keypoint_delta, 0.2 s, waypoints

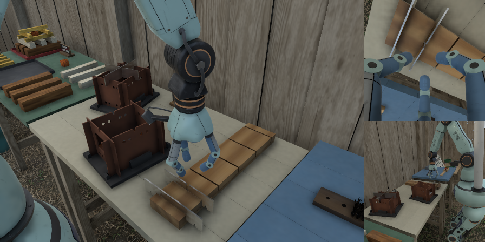R 6 428 486, 0 100 0, 69 0 73, 41, tips 0 -29 147, 24 14 147, -24 15 146. Base. Camera 543, -2 54 84, 100 3 0

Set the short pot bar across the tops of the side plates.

R502521498499500497505500503t500500500i500500500m500500500
